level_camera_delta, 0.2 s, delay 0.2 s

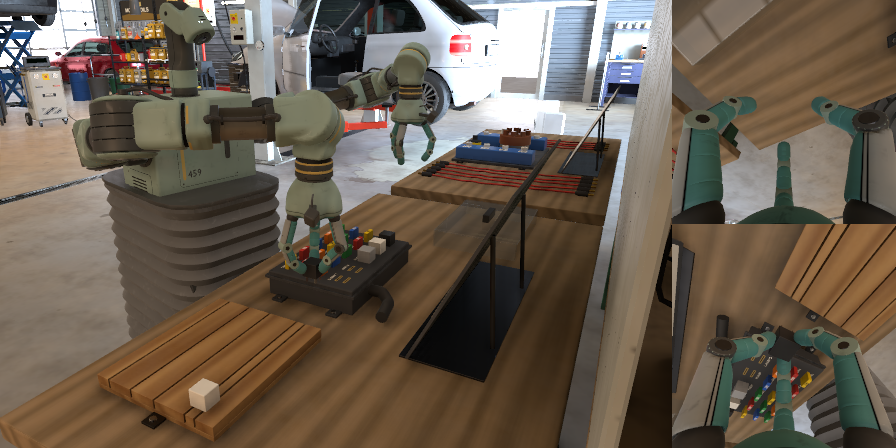R -40 354 779, -3 100 2, -87 -3 49, 24, tips 0 -18 144, 19 11 145, -18 10 145. L 188 294 1321, 0 100 0, -49 0 -87, 71, tips 0 43 146, 37 -22 146, -37 -22 146. Base. Camera 1334, 0 34 94, 100 1 0

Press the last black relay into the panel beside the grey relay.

R558499595501500502500t500530480i459478465m540479464 L500500500500500500501i500500500m500500500 B500500500
